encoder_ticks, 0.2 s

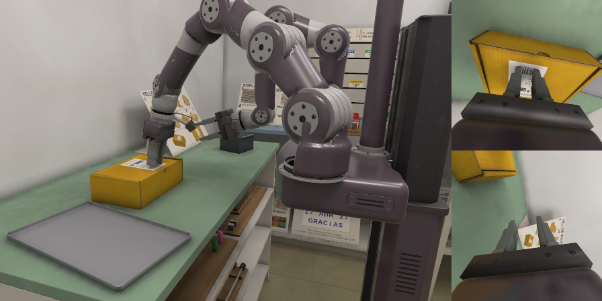R joints 0 -2 60 123 1 -73 90, 452 -194 954, 95 -2 -31, 31 0 95, 41. L joints -24 39 9 88 -8 32 30, 521 2 892, 21 -1 -98, 1 100 -1, 24. Torso joints 656. Base. Camera 33 815 1161, 30 -92 -24, -95 -32 2
2052,2025,2725,3446,2055,1223,3068,41,1775,2494,2147,3054,1954,2418,2388,24,656,0,0,2048

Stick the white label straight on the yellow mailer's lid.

2051,2027,2725,3444,2056,1224,3068,41,1776,2507,2152,3049,1954,2408,2388,24,656,0,0,2048
